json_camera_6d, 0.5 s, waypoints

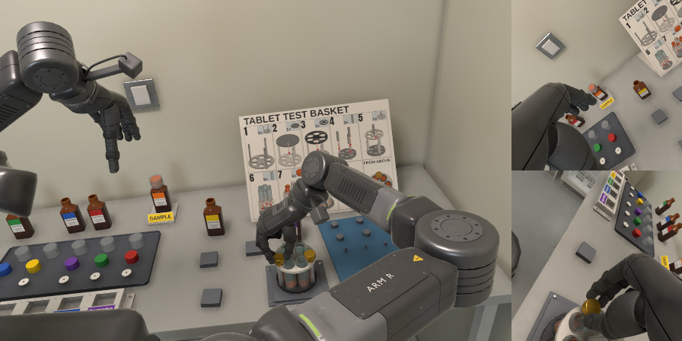R 50 183 877, 11 85 51, -99 7 11, 15, tips 12 32 126, 21 63 128, 2 61 128, -10 41 65, -21 39 59. L -235 -38 727, 12 85 51, -2 52 -85, 96, tips 15 12 123, 21 -106 124, 4 -106 125, -13 -107 122, -28 -104 102. Base. Camera 721, -11 -85 -51
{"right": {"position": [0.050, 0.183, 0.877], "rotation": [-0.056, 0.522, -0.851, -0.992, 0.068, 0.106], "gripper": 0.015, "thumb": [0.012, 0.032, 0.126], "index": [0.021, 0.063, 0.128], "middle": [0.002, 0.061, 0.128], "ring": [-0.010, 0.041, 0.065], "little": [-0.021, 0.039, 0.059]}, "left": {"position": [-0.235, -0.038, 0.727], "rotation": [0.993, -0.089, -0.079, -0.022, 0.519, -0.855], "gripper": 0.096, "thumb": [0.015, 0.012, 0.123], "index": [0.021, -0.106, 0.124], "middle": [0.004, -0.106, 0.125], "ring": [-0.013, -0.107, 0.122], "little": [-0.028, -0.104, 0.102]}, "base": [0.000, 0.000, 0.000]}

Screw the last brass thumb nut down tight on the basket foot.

{"right": {"position": [0.051, 0.184, 0.879], "rotation": [-0.354, 0.520, -0.777, -0.928, -0.092, 0.361], "gripper": 0.001, "thumb": [0.016, 0.058, 0.117], "index": [0.020, 0.050, 0.125], "middle": [0.004, 0.049, 0.123], "ring": [-0.010, 0.040, 0.065], "little": [-0.021, 0.039, 0.060]}, "left": {"position": [-0.234, -0.038, 0.727], "rotation": [0.993, -0.088, -0.079, -0.022, 0.519, -0.855], "gripper": 0.096, "thumb": [0.015, 0.012, 0.123], "index": [0.021, -0.106, 0.124], "middle": [0.004, -0.106, 0.125], "ring": [-0.013, -0.107, 0.122], "little": [-0.028, -0.104, 0.102]}, "base": [0.000, 0.000, 0.000]}
